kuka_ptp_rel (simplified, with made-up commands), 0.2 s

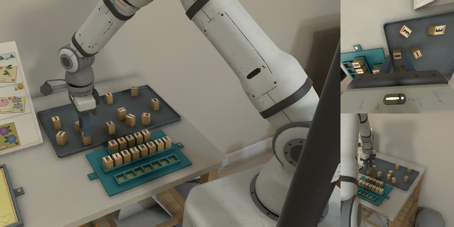R joints -35 43 95 1 41 -58, 530 327 61, -1 0 -100, 100 3 -1, 34. Torso joints 482. Base. Camera -284 480 670, 73 -38 -57, -43 -90 5

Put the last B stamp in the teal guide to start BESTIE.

PTP_REL {A1 -0.04, A2 1.11, A3 -0.19, A4 0.01, A5 -0.94, A6 0.02}
